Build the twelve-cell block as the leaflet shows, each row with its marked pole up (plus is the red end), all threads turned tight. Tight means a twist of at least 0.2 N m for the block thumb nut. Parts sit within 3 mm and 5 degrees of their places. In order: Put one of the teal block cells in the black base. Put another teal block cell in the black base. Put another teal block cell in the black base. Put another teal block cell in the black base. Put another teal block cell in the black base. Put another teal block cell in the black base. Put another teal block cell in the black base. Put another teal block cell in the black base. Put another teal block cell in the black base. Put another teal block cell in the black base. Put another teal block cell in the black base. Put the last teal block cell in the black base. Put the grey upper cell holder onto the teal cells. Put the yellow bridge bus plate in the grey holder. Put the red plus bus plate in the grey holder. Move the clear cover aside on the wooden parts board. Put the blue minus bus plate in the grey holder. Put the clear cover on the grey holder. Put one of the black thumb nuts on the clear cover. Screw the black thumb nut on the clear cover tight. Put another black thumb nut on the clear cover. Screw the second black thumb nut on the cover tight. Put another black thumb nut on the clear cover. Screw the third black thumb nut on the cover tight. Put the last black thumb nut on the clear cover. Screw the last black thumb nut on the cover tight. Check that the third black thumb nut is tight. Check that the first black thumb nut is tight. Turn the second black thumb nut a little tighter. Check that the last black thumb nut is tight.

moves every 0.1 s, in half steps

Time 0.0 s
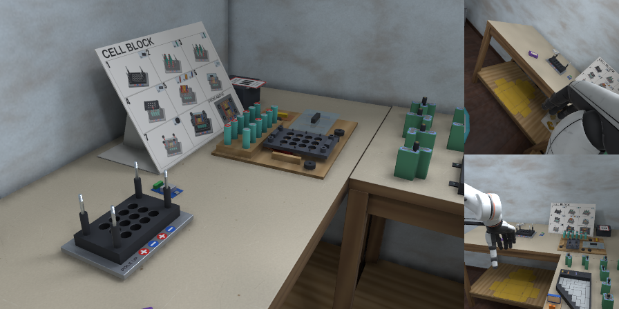C526 R644557361500600500402500519137t521485675i530648677m506649678r482650673l460647646e623458279

R498498499
Ri499500500m500498500
Ri497500500m500473498r500485502l500497502
Ri494500500m501437479r501441491l502469509
Ri493500499m502424446r502417458l509424494
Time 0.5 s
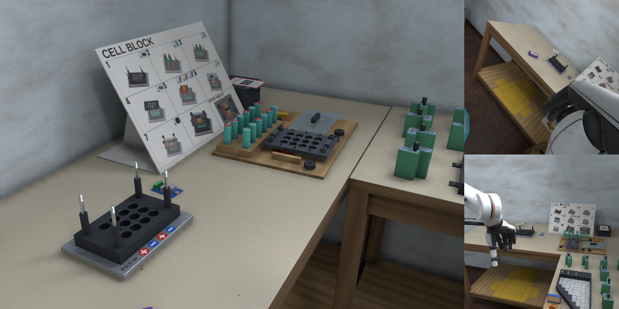C526 R644557361500600499402500519126t521485675i526648677m506615673r482624674l461637651e623458279

Rm503447440r503432425l510415454
Rm502479459r502471436l506448436
Rr501495468l501487452
Rm500499491l500501483
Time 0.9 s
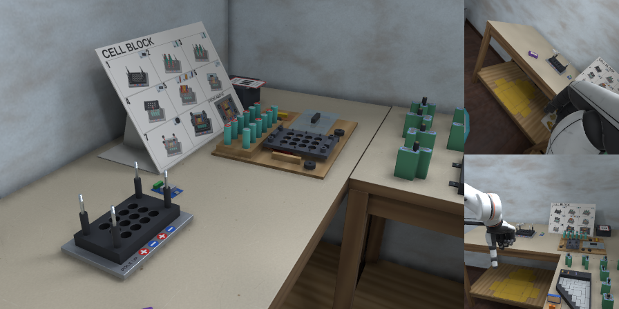C526 R644557361500600499402500519097t521484675i522643678m509562612r485557597l469554593e623458279

Rm500500493r501500497l501500495
Rl501500497 B502497498
Rl501500497 B506491492
Rl501501498 B511481484
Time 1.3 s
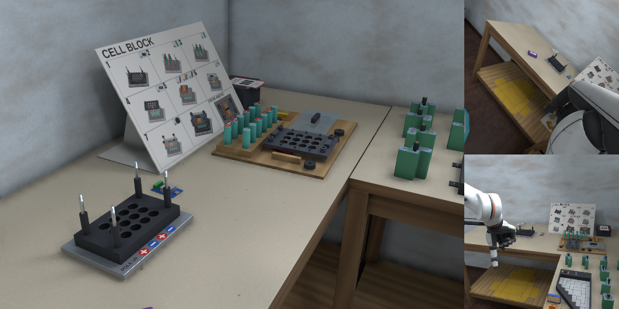C526 R644556362500600500402500520097t521484675i522643678m509562605r486557594l470554587e623458281

B517471477
Rl500501499 B522463471
Rl500501499 B526457465
R498500499 B529451460
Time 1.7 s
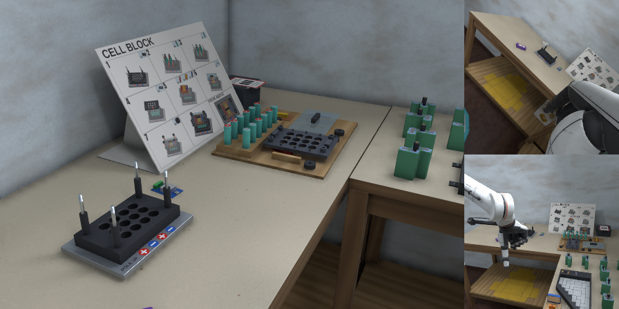C526 R648557377500600500404500528097t521484675i522643678m509562605r486557594l470555585e620458297

B531446456
B532443454
B532443454
B532444455
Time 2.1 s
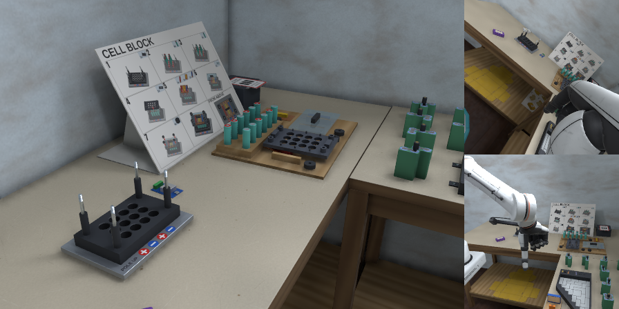C526 R657557398499600500409500541097t521484675i522643678m509562605r486557594l470556585e618458323

B531446456
B528451460
B525457465
B521464470
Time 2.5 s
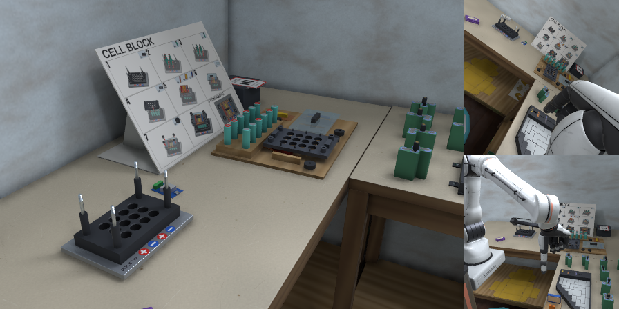C526 R668557417499600499415500552097t521484675i522643678m509562605r486557594l470556585e620458347

B517472477
B511481484
B506491492
hold
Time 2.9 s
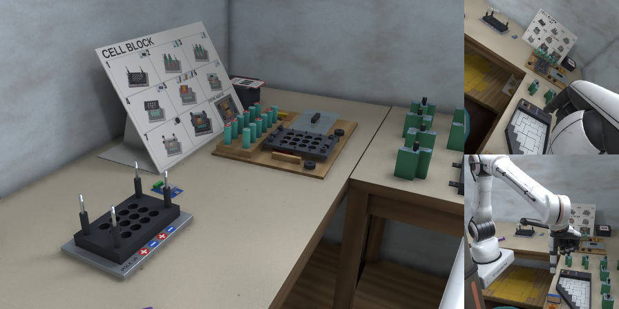C526 R673557424499600499418500557097t521484675i522643678m509562605r486557594l470556585e622458357

hold
hold
hold
hold
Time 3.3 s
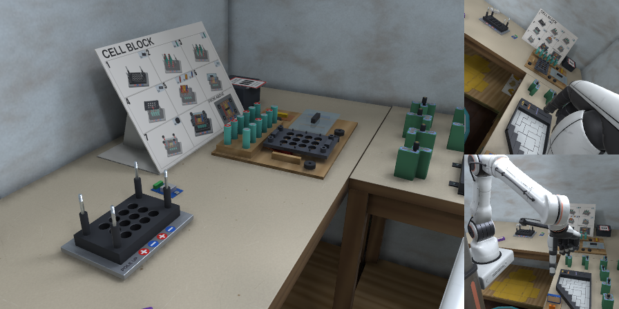C526 R673557423499600500418500557097t521484675i522643678m509562605r486557594l470556585e622458356

hold
R496496500i500501500
R483486507500504500500t500506501i500496500
R467474516500508500500t500511501i500490500
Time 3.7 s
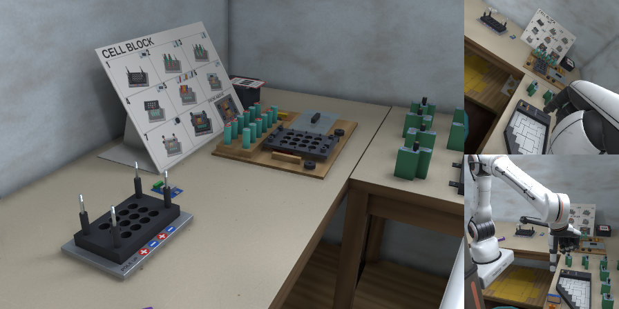C526 R671555425499600500419500558091t522488676i522640678m509562605r486557594l470556585e621458356

R440472532500514500500t500514501i500488500
R415480544498522500500t500513500i500489500
R402488549498526502500t500513500i500489500
R400492551500526502500t500513500i500489500
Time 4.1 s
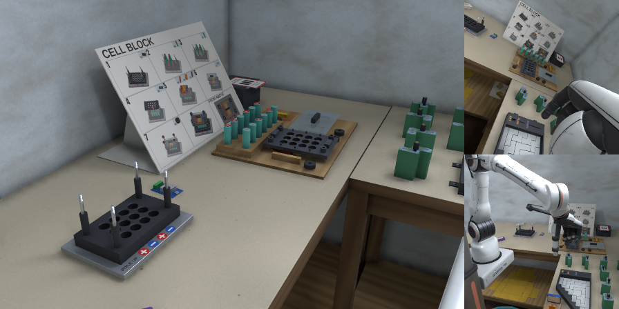C526 R653551434498600497429501571066t522506677i522624678m509562605r486557594l470556585e610454352

R400496553502526502500t500513500i500489500
R398496553502526502500t500511500i500489495
R400496551502526502500t500509497i500488489
R400494551502526502500t500509492i501488481
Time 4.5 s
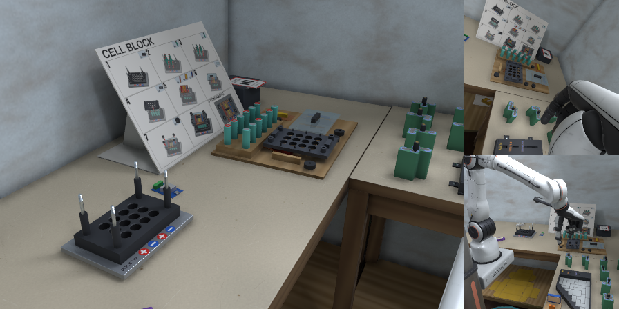C526 R632551446497600496445501583043t522521675i522607669m509562605r486557594l470556585e599452346

R400496551504526502500t501510484i502489484
R400496551504526502500i502490491
R402496551502526502500t500503491i501490498
R402494553504526502500t501507493i501490500
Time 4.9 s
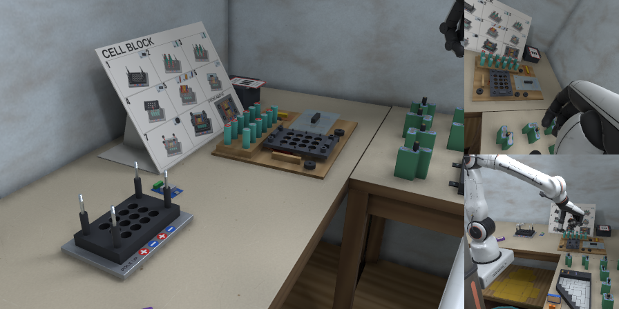C526 R611550458495600496462502593027t523530659i524593657m509562605r486557594l470556585e595452341

R398496553504526502500t502511495i501494500
R400496551504526502500t502510496i501495499
R402496551504526502500t501507499
R406496550504524502500t500506500
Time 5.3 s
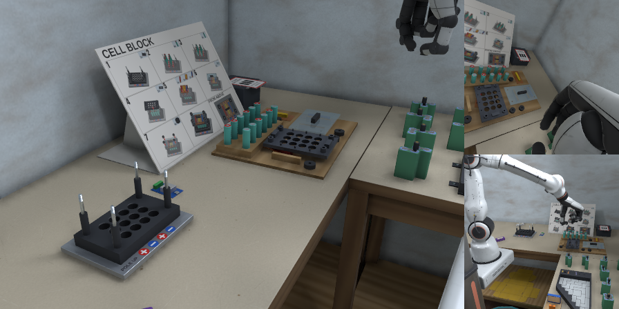C526 R592550468494600497479501598013t524541655i525588657m509562605r486557594l470556585e594452341

R407496548504524502500t500498499i500498499l500500499
R409496548502524504500t500498500i500499500
R409496548502522504500t500503500
R411496548504522502500t500504500i500498500
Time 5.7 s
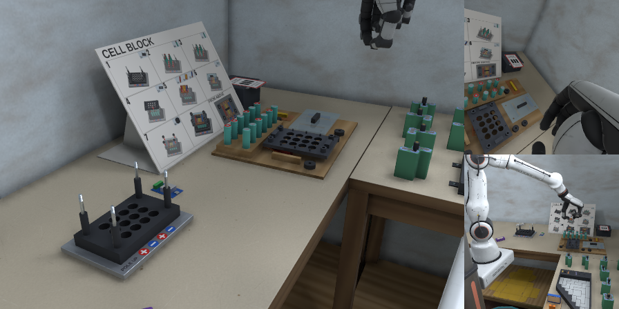C526 R570549479492600499499501600010t524543655i525587657m509562605r486557594l470556584e593452348

R409496548504524502500t501509497i501493497m500500497r499501497l500500498
R406496550502526502500t500501500i500499500m500500501r499500500l501500500
R402496551502526502500t500504499i500497499m500500499r500500499l501500499
R402496551502526502500t499499501i499504501m500500502r500500502l500500501
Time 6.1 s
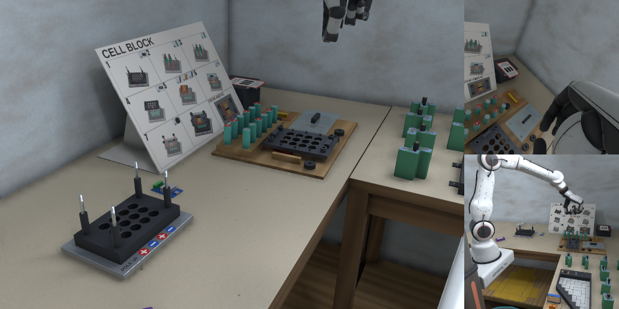C526 R552549489491600500516501599005t525547654i526584656m509561604r486557593l470556584e587455361

R402496551504526502500i499503501r500500501l500500501
R404498552504524502500t500499501
R404502550502524504500
R409510548502524504500
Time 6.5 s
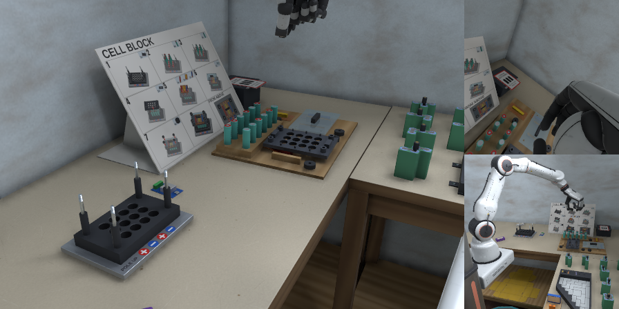C526 R527549502490599503537501593006t524547654i525587657m509561605r486557594l470556584e575462376

R425520537502520502500
R452528523502512500500
R479522511504506502500
R496508502
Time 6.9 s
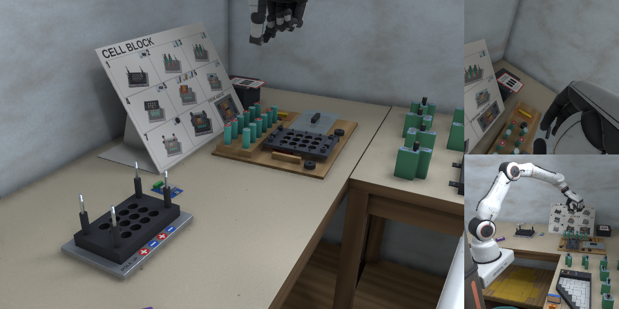C526 R518554507489599505545500589006t524547655i525587657m509561605r486557594l470556584e567470385

hold
hold
hold
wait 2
R502496496
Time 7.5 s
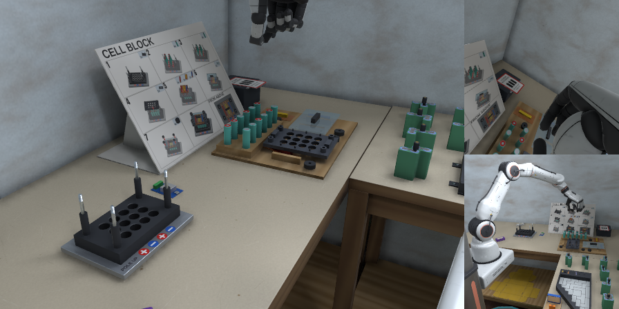C526 R518554507489599506545500589006t524547655i525587657m509561605r486557594l470556584e567469384

hold
hold
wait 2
R502506498e500508502
R502518498e500522502
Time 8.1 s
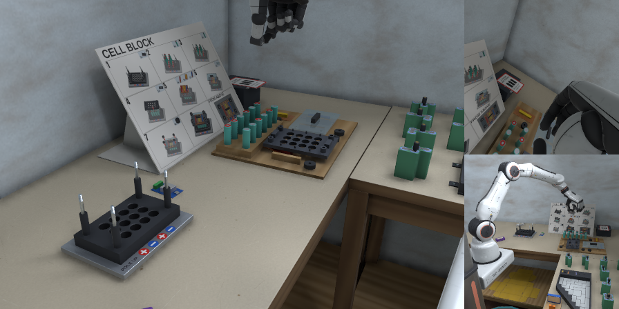C526 R518555507489599506545500589006t524547655i525587657m509561605r486557594l470556584e567470384

R502534496e500536502
R500544496e498544502
R500552498e498546502
R502550498e498546504
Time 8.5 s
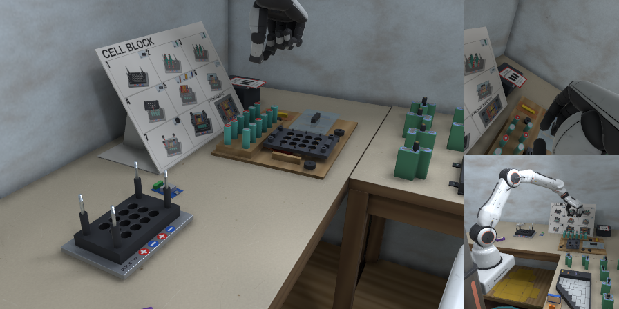C526 R518566507489599505545500589006t524547655i525587657m509561605r486557594l470556584e567478384

R502542498e500544502
R502538498500500500500e500544500
R500540498e498544502
R500540498e498542502
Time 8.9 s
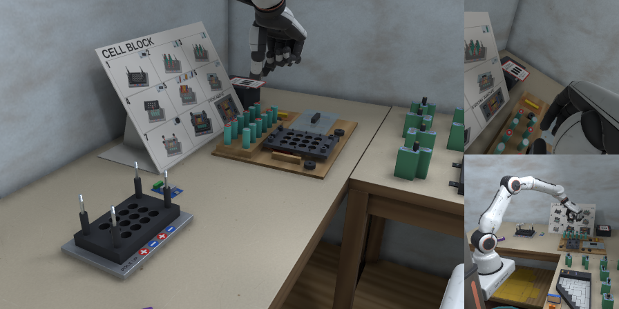C526 R518575507489599505545500589006t524547655i525587657m509561605r486557594l470556584e567488385

R500538498e500540500
R502536498e500540500
R502534496e500540500
R502528498e500540498
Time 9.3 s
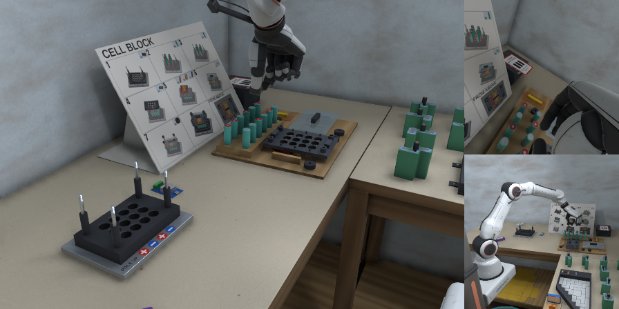C526 R519583507489599505545500589006t524547655i525587657m509561605r486557594l470556584e567497385

R500514498e500528498
hold
R500496498
hold
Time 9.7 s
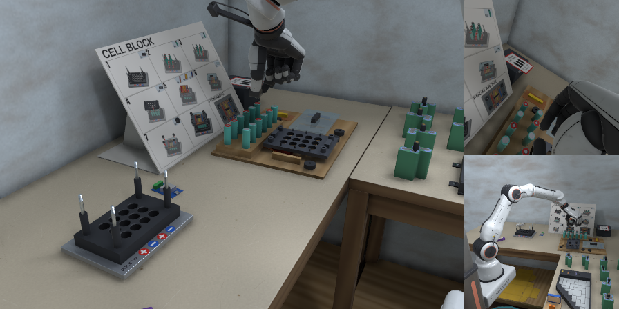C526 R518585507489599505545500589006t524547655i525587657m509561605r486557594l470556584e567500384

hold
hold
R500510496
R497522492
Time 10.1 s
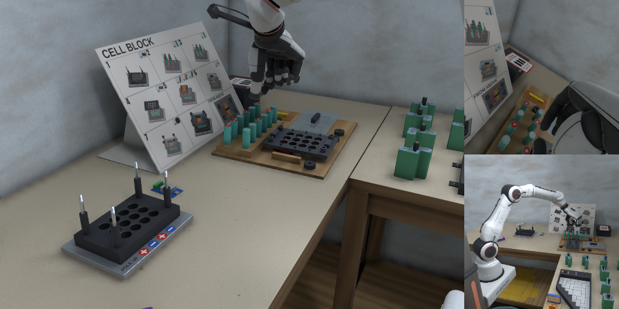C526 R518587507489599505545500589006t524547655i525587657m509561605r486557594l470556584e567500384

R495532490500498500500
R495534488
R497530490
R497524492
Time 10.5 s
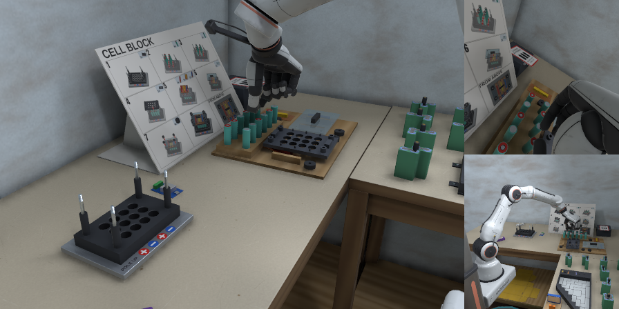C526 R517593505489599505544500590006t524547655i525587657m509561605r486557594l470556584e566501384

R498512494
R502504496
hold
hold
hold
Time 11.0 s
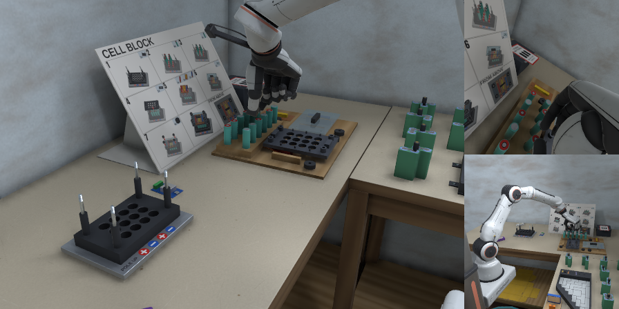C526 R517595504489599505544500590006t524547655i525587657m509561605r486557594l470556584e566501385

R500502498
R500508500
R502510500
R502510498
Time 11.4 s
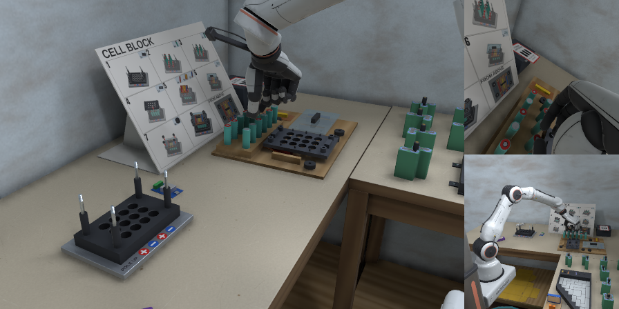C526 R517597505489599505544500590006t524547655i525587657m509561605r486557594l470556584e566501385

R502508498
R500508498
R500508498
R500508498
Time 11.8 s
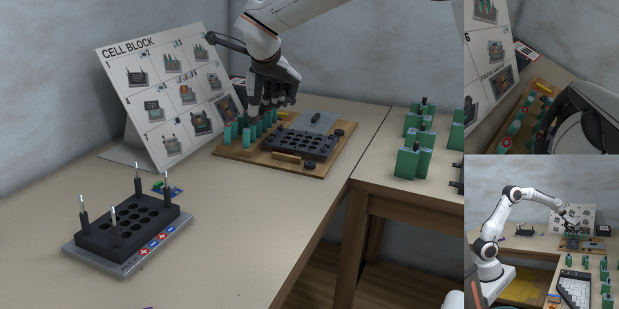C526 R517599505489599505544500590006t524547655i525587657m509561605r486557594l470556584e565502386

R502508498
R502508498
R500508498
R500508498
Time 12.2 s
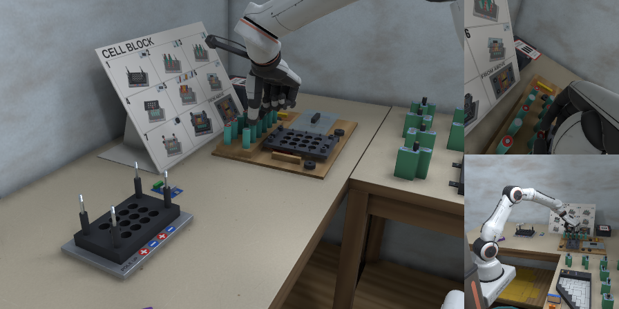C526 R517601505489599505544500590005t525547654i525586656m509561605r486557594l470556584e565502386

R502498498
hold
hold
hold
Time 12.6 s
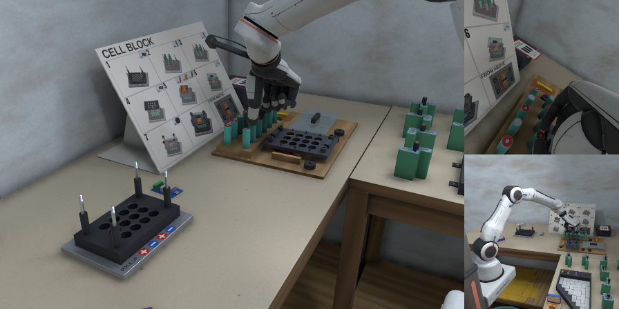C526 R517601505489599505544500590006t525547654i525586657m509561605r486557594l470556584e565502386

hold
R500498498
hold
R502498498
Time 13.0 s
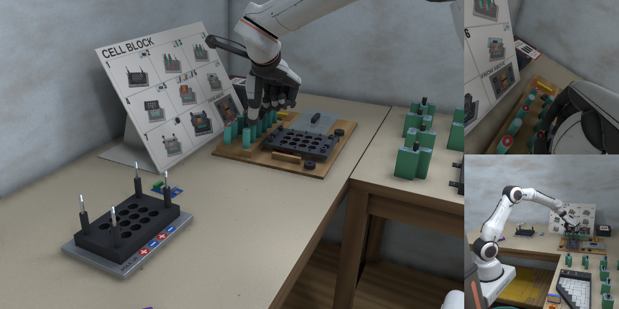C526 R517601505489599505544500590006t525547654i525587657m509561605r486557594l470556584e565502386

R504498500
hold
R502498498
hold
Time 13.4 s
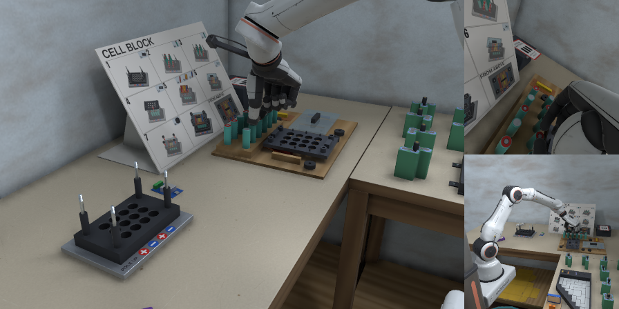C526 R517601505489599505544500590006t525547654i525587657m509561605r486557594l470556584e565502386

hold
Rt500505500i501496500
Ri501495500
Rt500505500i501495500
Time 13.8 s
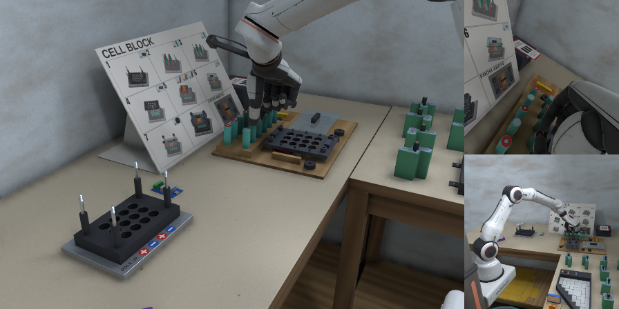C526 R517601505489599505544500590000t525551654i526584657m509561605r486557594l470556584e565502386

Rt500499500i500498500
Rt500501498i500497498m500500499r500500499
Rt500504497i500495497m500500496r500500496l501501497
Rt501507497i501493496m500500495l501501496
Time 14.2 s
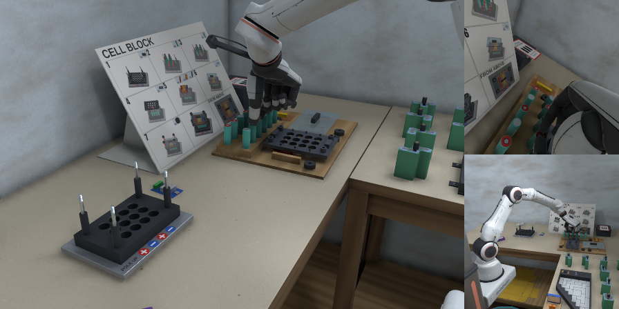C526 R517601505489599505544500590001t524550654i526582657m509561603r486557591l470556583e565502386

Ri501494497m500500495r500500496
Rt501508497i501493497m500500495r500500496l501501496
Rm500500496r500500496
Rm500500496r500501496l500501497
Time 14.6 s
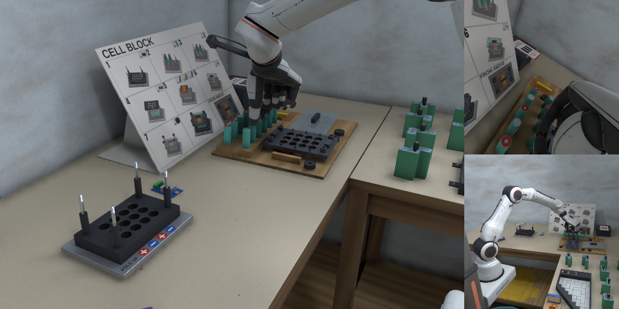C526 R517601505489599505544500590000t525550654i525583657m509562597r486557586l470557578e565502386

Rm500500496r500501496l500501497
Rm500500496r500501496l500501497
Rm500500496r500501496l500501497
hold
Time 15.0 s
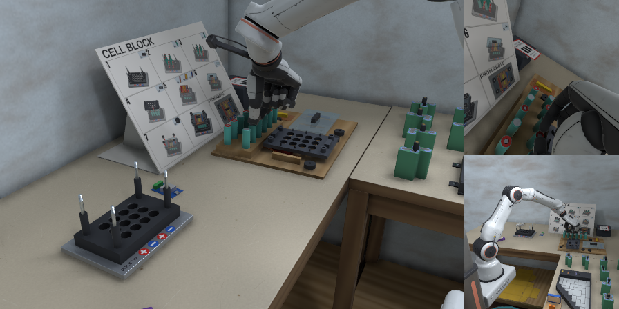C526 R517601505489599505544500590000t525551654i525583657m509562591r486558581l469559574e565502386

R500492498m500502498r499502498l500501498
R500476498
R500454498
R498430494m500501499r500502499
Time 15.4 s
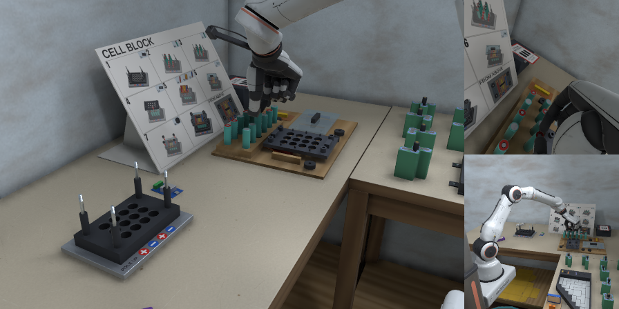C526 R517596505489599505544500590001t525551654i525583657m509563590r486560580l469560573e566501385

R491416483
R476410464500498498500
R462422445498496498500
R449442428498496500500
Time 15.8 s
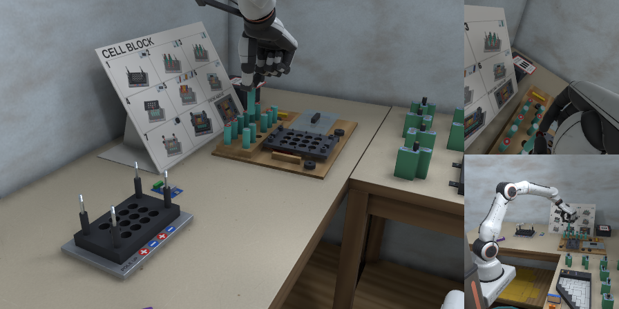C526 R512578498489599505543500590002t525551654i525583657m509564589r486561580l469560572e567496378

R443464418500494500500
R438478412500494500500
R436486409498494500500
R436490409
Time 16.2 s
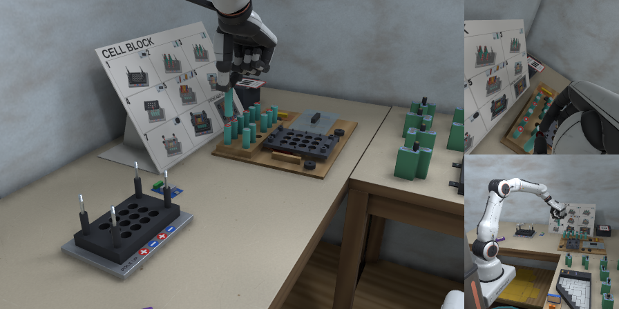C526 R497572477489599506539499592002t525551654i525583657m509564589r486561580l469560572e567492368

R438490410498496500500
R438490410498494500500
R438490410498494500500
R438490410498494500500
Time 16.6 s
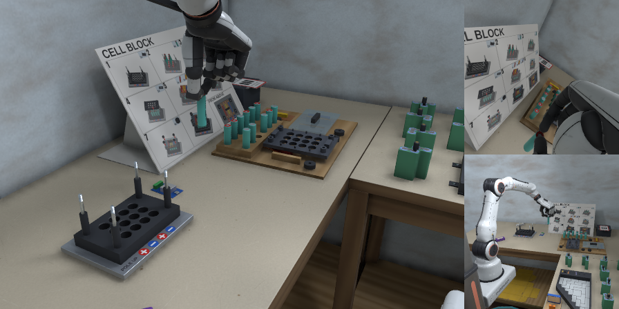C526 R484570458489599505536499593002t525551654i525583657m509564589r486561580l469560572e565490361

R436490409498494502500
R438490412498494502500
R438490412498494500500
R438488412498494500500
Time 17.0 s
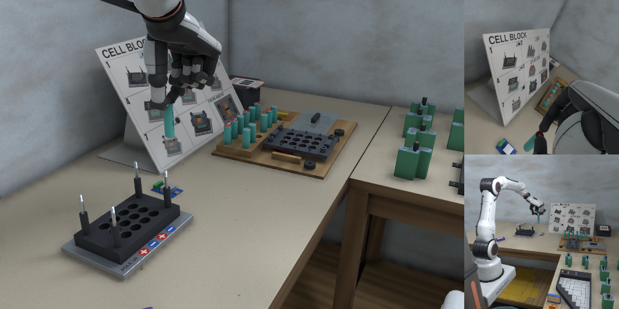C526 R470568438489599505532499595002t525551654i525583657m509564589r486561580l469560572e563490356

R436488411498494500500
R436490411498494502500
R438492412498494502500
R438492410498494500500
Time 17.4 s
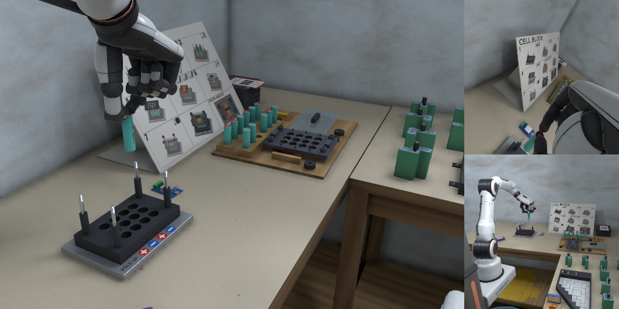C526 R455566419489599504528499596002t525551654i525583657m509564589r486561580l469560572e557492351

R443502418498494500500t500507497i501492495
R452514433
R467526452498496502500
R486534477
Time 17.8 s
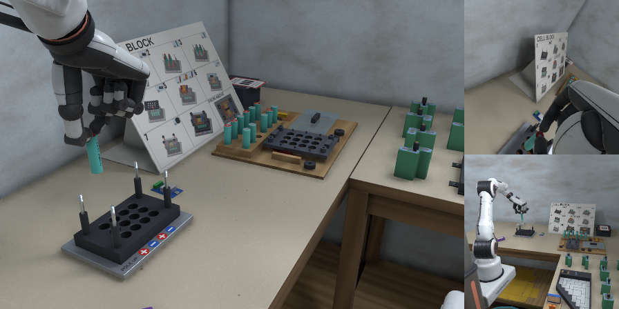C526 R446570405489599504526499597002t524550655i526582657m509564589r486561580l469560572e551494348

R498532494
hold
R504502502
hold
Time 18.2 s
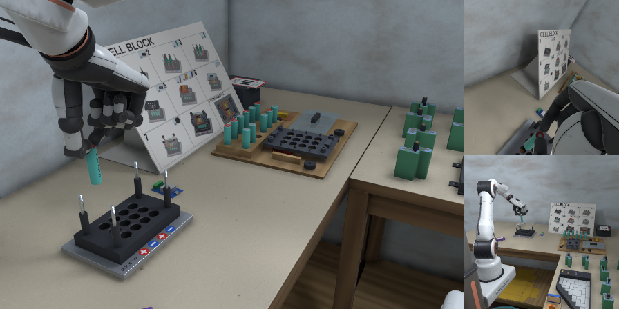C526 R446573405488599503525500597002t524550655i526582657m509564589r486561580l469560572e550495348

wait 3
R502498502
hold
R504498502
hold
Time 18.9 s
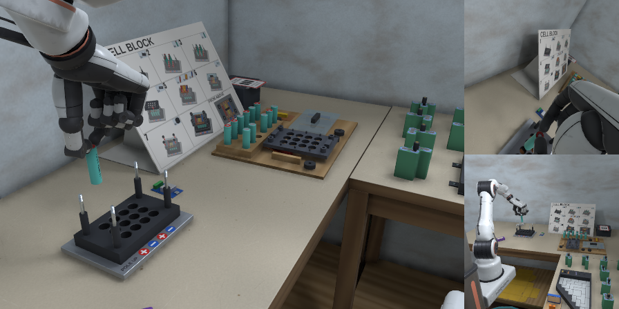C526 R446573405488599503525500597002t524550655i526582657m509564589r486561580l469560572e550495348

hold
R504518498
R506540498
R506556498
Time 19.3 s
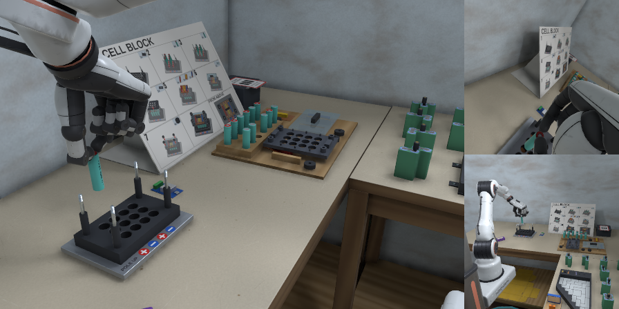C526 R446578405488599503525500597002t524550655i526582657m509564589r486561580l469560572e550495348

R506560498
R506556498
R504542500
R502520500
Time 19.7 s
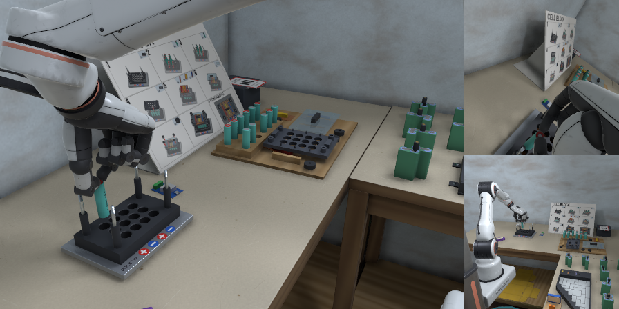C526 R447590405488599503525500597002t524550655i526582657m509564589r486561580l469560572e548496349

hold
hold
hold
R504500500498500500500
